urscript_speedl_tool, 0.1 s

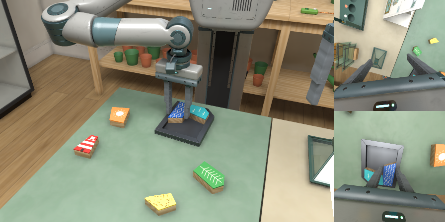R 34 531 729, 1 100 0, -91 1 42, 50. L 332 279 436, 0 100 0, -100 0 -10, 128. Camera 564, 0 59 81, 100 0 0

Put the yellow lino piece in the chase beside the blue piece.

speedl(in_tool([-0.003, 0.007, -0.041, 0.00, 0.00, 0.00]), a=5) # right
rq_move(145) # right
speedl(in_tool([0.000, 0.000, 0.000, 0.00, 0.00, 0.00]), a=5) # left
rq_move(0) # left
